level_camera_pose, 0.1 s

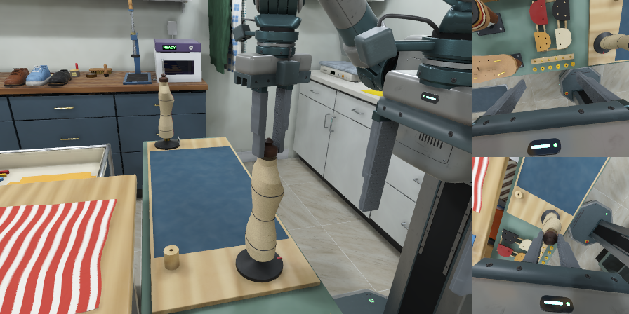R 67 220 553, 0 100 -1, 84 0 54, 35. L 197 212 289, 0 100 0, -27 0 96, 128. Base. Camera 509, 1 40 92, 100 -3 0
R517555388500600499584500554035 L549553322500600500473500596128 B500500500

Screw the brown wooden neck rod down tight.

R517555388500600499584500555030
